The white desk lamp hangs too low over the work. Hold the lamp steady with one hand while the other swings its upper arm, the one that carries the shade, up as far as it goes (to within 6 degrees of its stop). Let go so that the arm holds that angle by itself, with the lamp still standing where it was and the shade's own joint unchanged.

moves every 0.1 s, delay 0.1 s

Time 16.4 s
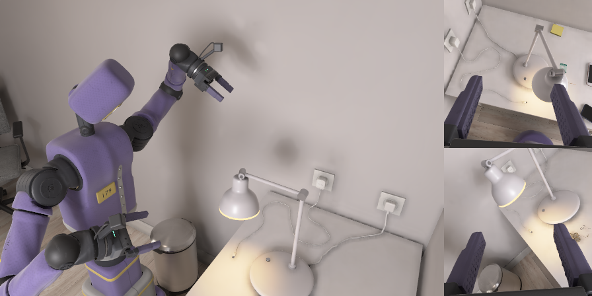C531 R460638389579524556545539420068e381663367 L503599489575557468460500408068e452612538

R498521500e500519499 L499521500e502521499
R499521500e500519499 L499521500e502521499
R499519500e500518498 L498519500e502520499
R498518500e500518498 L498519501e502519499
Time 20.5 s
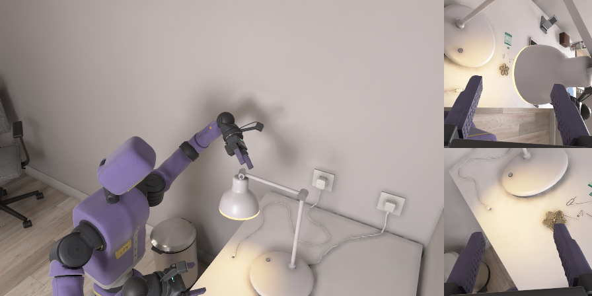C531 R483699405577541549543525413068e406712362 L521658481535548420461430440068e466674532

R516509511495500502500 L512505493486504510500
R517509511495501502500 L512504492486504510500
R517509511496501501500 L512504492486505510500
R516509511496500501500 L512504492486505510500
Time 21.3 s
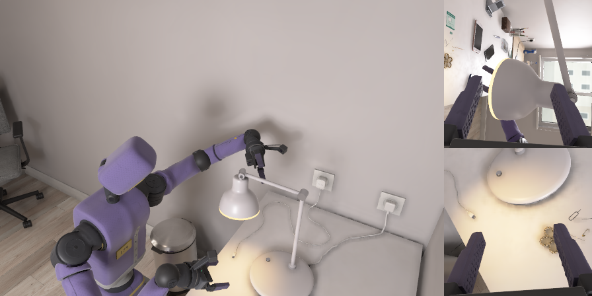C531 R500707415574551543541516410068e423713370 L533662474510517402483403482068e478680524

R516511510496501502500 L510500489486505510500
R516511509496500502500 L510500488487505510500
R516511509495500501500 L509499487487505510500
R516511509495500501500 L508497486486504511500
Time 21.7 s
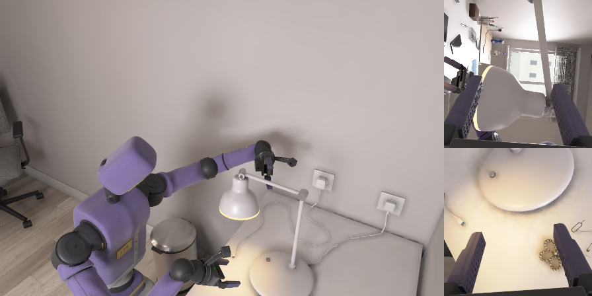C531 R508713419573556539541510409068e430712375 L539662470502496400498400504068e485683516

R516512508496501502500 L507496486486504511500
R515512508496501502500 L505495485486505510500
R515513508496500501500 L503493484486505510500
R514512507496500501500 L501492485487504510500
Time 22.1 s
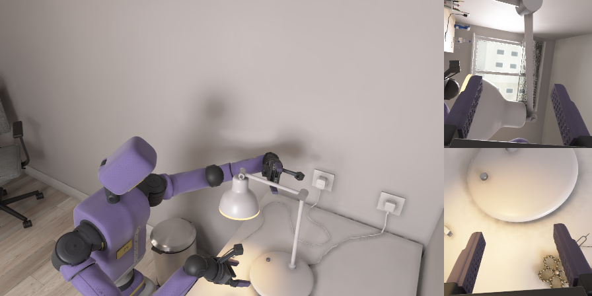C531 R516718423572561535540505408068e436711381 L543661464497475403515404524068e490686507

R512511506496500501500 L499492487489503509500
R509509505497500501500 L497493490491503507500
R506506503498501501500 L497495493493502505500
R502503501 L497497496496501503500
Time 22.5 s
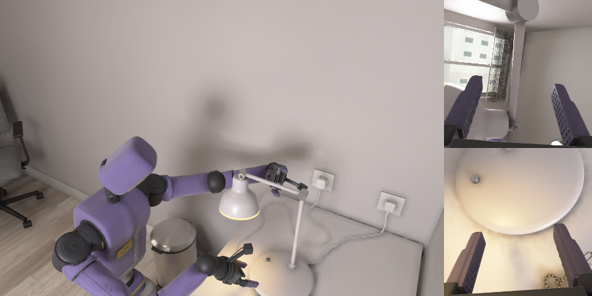C531 R522724426570564531540500408068e440709386 L545658458496458409530413539068e491690503

hold
hold
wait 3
R497499500
hold
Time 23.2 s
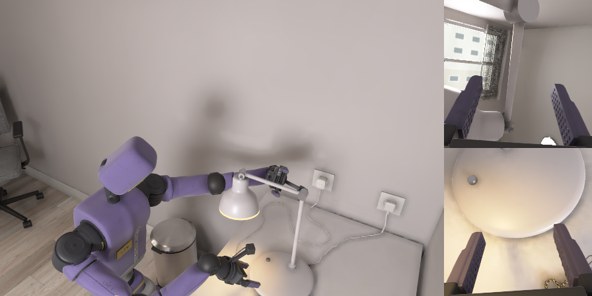C531 R523725426570564530539500408068e441709387 L545657457496455411533415542068e491691503

hold
R507504503500500500466 L496496491
R516511507 L495494484500500500490
R519516508 L496493481
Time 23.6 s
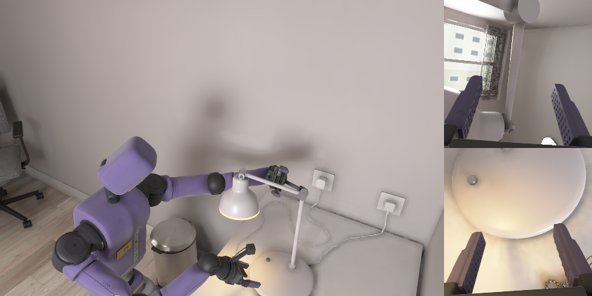C531 R524726427570565530539500408068e441709388 L545657456496455411533415542068e491691503

R517517508500500499500 L496492481500500500476
R512514505 L495491481
R507511503 L496491482500500500486
R502510501 L496492486
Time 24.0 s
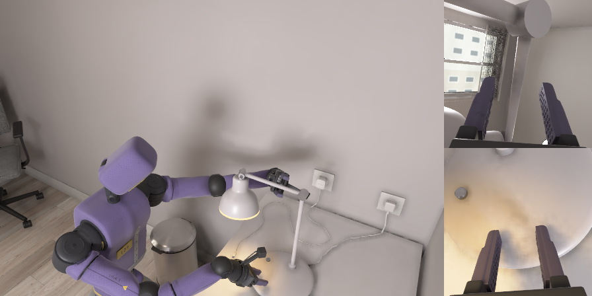C531 R532733430570564530540500408034e446707397 L544654447496455411533415542044e492691500

R498510500 L496494490
R497508500 L497497495
hold
hold
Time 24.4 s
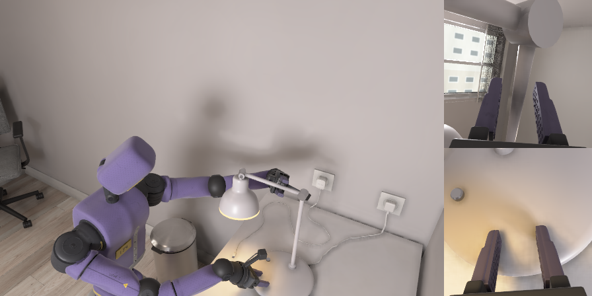C531 R533735431571563531540500408034e446707398 L543651443496455411533415541031e493690497

L499500500500500500469
hold
hold
hold
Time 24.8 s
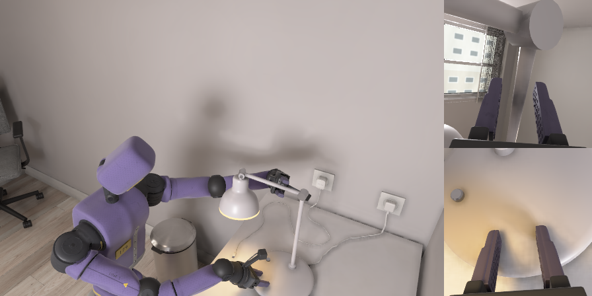C531 R533735431572563531540500408034e446707399 L544652443496455411533415542025e493690497

hold
hold
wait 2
L499498499501500504500
L501496498502500508500
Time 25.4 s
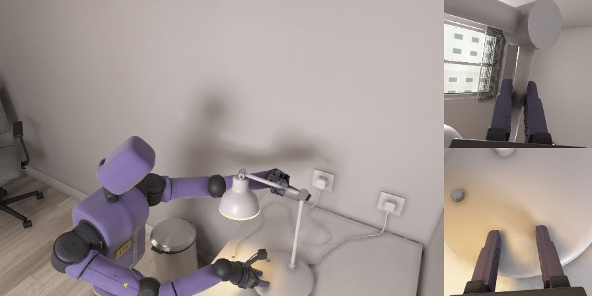C531 R533735431572563531540500408034e446707399 L544651443496455411533415542011e493690497

L502492498502500512500
L503489498502500515500
L504486498502500516500
L503485498502500517500
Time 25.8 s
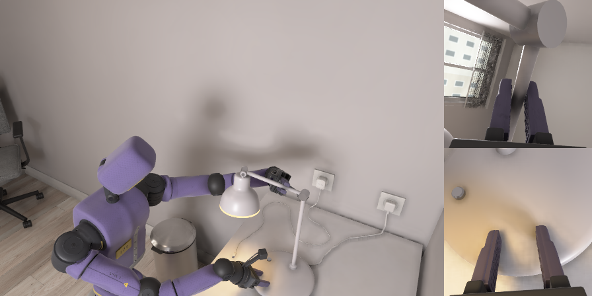C531 R534735431572563531540500408034e446707398 L545651443503458409545420538013e492689500

L503485498502500518500
L503485498502500519500
L504486498502500518500
L506488498502500518500
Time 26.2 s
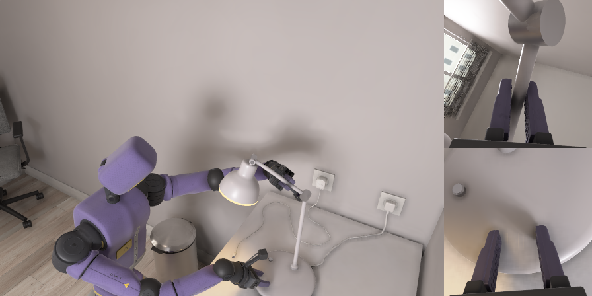C531 R534735431572563531540500408034e446707398 L548647442513465407565432535013e492685502

L507489498502500518500
L507487498502500518500
L507488498502500517500
L506491498502500515500
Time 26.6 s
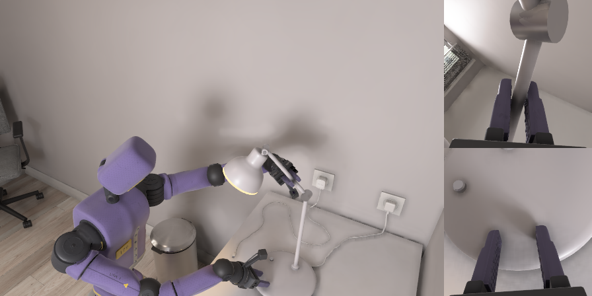C531 R534735430572563531540500408034e446707398 L551643441522474406580449532013e492679502

R497508499 L505494499502500511500
L503495499501501508500
L501496499500500505500
hold
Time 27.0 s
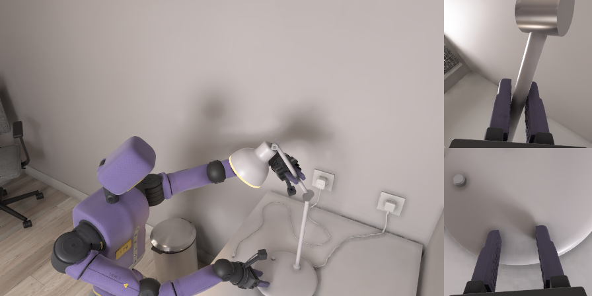C531 R533735430572563531540500408034e446707398 L554642441525481405587462531014e493675499

L499498500
hold
L500497500
L502495499500500502500
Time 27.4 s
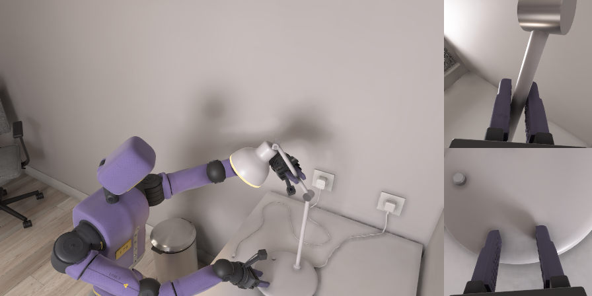C531 R533735430572563531540500408034e446707398 L554641441525481405587463531013e493675499

L503493498500500503500
L503493498500500503500
L502494498
L499495498500501502500
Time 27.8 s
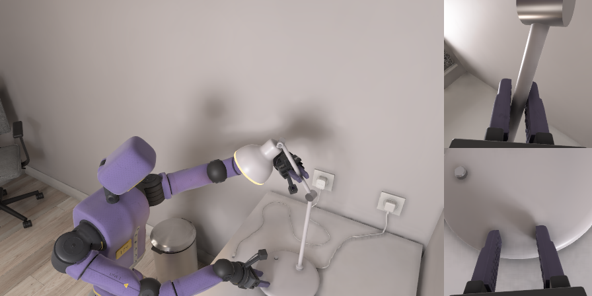C531 R534735430572563531540500408034e446707398 L556640440526482405588465531013e494672496

hold
R498507500
hold
hold
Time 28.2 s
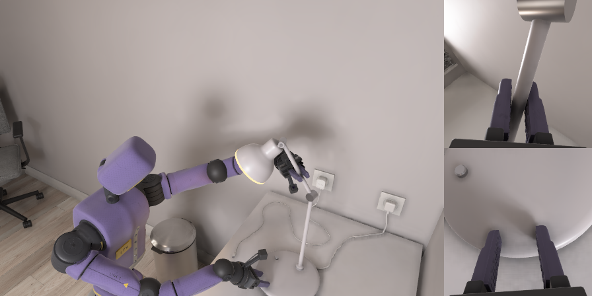C531 R534735431572563530540500408034e446707399 L556639440526482405589465530013e494671495

R497502499 L498497497501500498500
R497498499 L498496496502499495500
R498496500 L495496495503496495500
R496495500 L489496495502494496500
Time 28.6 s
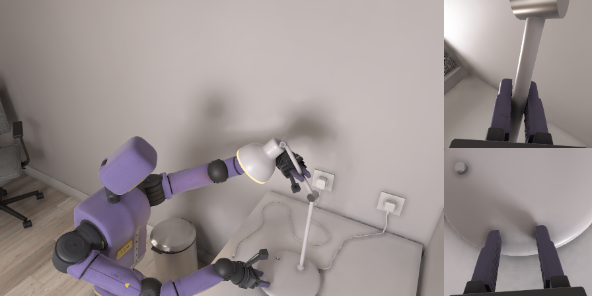C531 R534735430571564530539500408034e446707398 L558639440527483405586460531012e494671494

R495495500 L484496497501492498500
L484498498501492499500
L486499499501493499500
R497500499 L488501500500494500500
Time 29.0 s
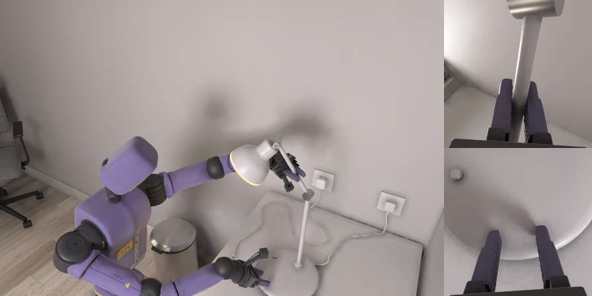C531 R534734431571564530539500408034e446707398 L553638439538483409580457541011e491673504

R497503499 L491503501499497500500
R497505500 L494504501499500500500
L497504499
hold
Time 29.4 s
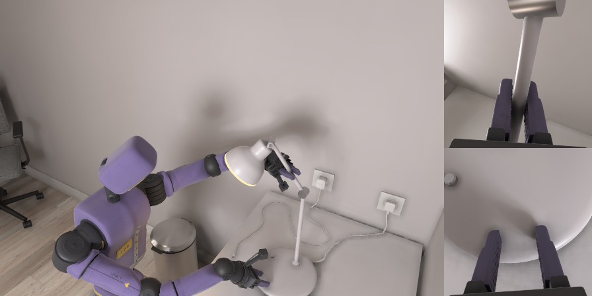C531 R534735431571564530539500408034e446707398 L551638441542481411578457546011e489674509

hold
R497503499 L497504497
hold
L498504497
R497504499 L501505499500501502500
R497506499 L504506502499500502500
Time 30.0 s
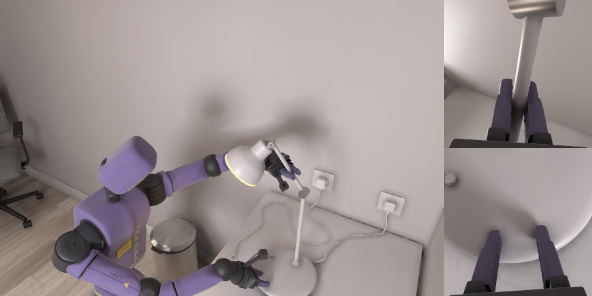C531 R534735431571563531539500408034e446707398 L551638441542481411578457546011e489675509

R496508499 L505507502499500502500
R496510498 L505507502498501503500
L504504500496503505500
L503501499494504507500
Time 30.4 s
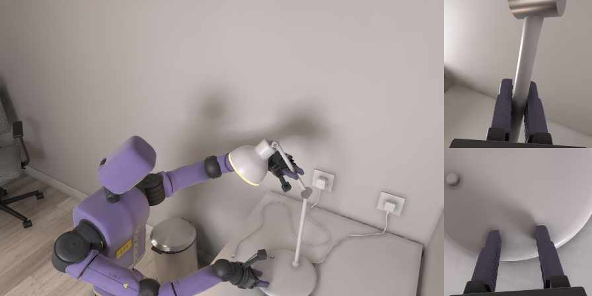C531 R533735430572563531540500408034e445708398 L554639443542479412579460547011e490676507

L505499499493505508500
L506497499494505507500
R499510499 L505497499496503505500
L502498499
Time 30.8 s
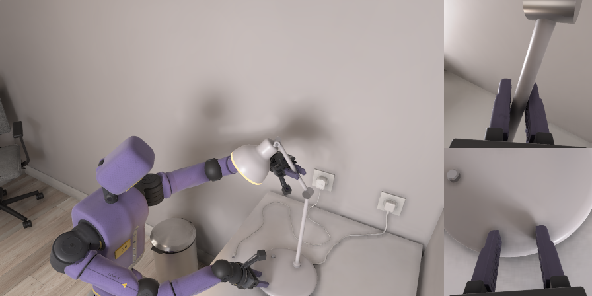C531 R533735430572562531540500408034e446707398 L555639443538475411585471545013e491677504

hold
hold
L500502500500500501521
hold
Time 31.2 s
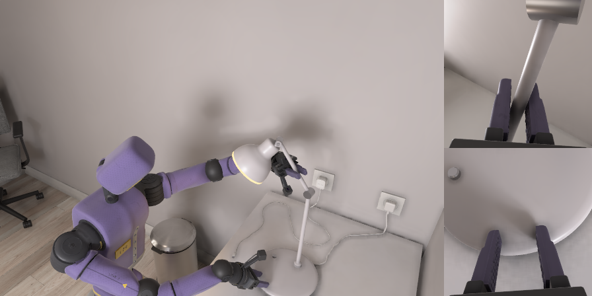C531 R533735430572562531540500408034e446708398 L556639443538474411585472545013e491677504

hold
hold
hold
R498509499 L499500499
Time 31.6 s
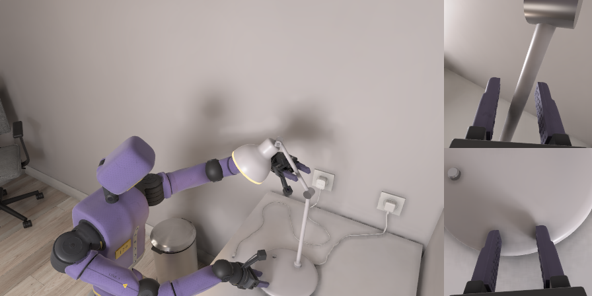C531 R533735430572562531540500408034e446708398 L556639443538474411585473545034e492677504

L499502502500500500503
L498504508
R497505499 L496509516501500502500
R496498498 L494517523505499505500
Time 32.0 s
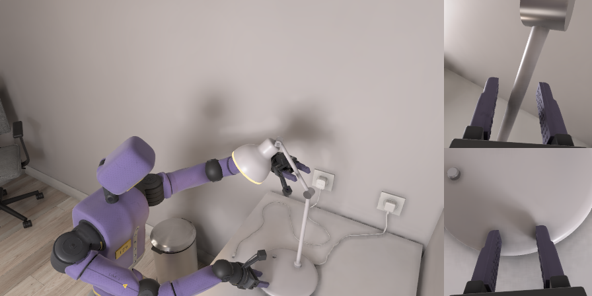C531 R533735430572563531540500408034e446708398 L556641445539474411585474545037e491677505

R489489496499500502534 L492524528508498508500
R477479492 L490530530509497509500
R467474487 L489535527510497510500
R464471485 L492541521511498511500
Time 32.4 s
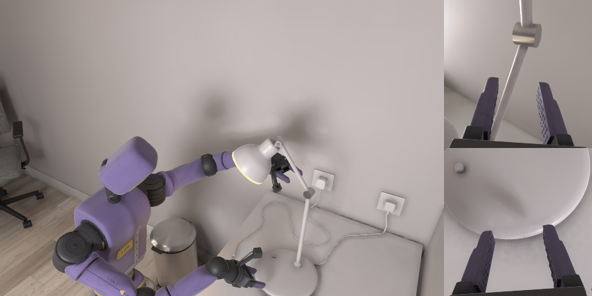C531 R527730427570564530539500408055e443709392 L554653458544490411587479545037e484679517

R466474486 L496546514511498511500
R469479487 L499549508511497512500
R477486491 L501550501512497512500
R489493496 L503549494512497511500
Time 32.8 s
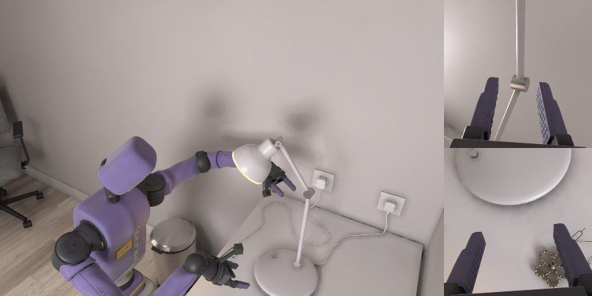C531 R513719422571564530539500408068e436710380 L553674463548512413588488546037e478680523

L505549489511497511500
L507548486511497512500
L508544484511496511500
L509540483510497510500
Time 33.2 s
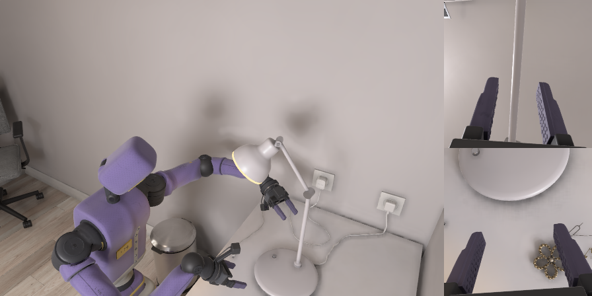C531 R512719421570565530539500408068e435710379 L556695458547535419587495549037e481682520

L508534484509497509500
L507526486508497507500
L505516489505498505500
L501506495
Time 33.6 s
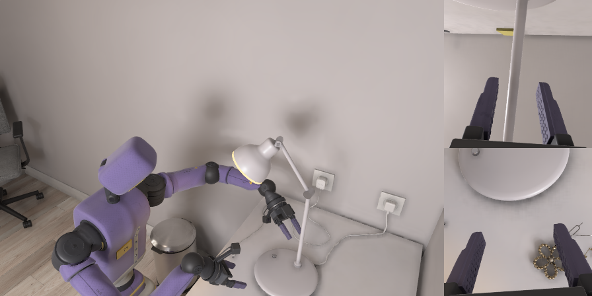C531 R512719421570565530539500408068e435710379 L561710452545550426586500552037e487685512

L498501499501500500500
hold
hold
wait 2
L497497499
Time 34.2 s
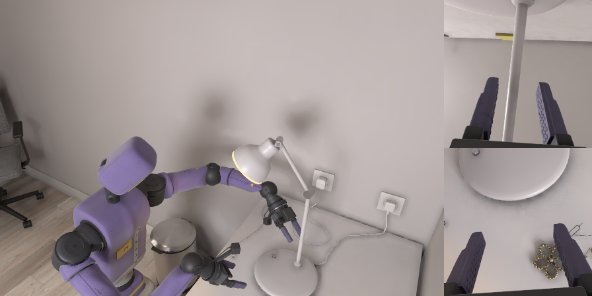C531 R512719421570565530540500408068e435710379 L561711451544552427586500552037e488685510

hold
hold
L497499500
hold
L498500499500500500497
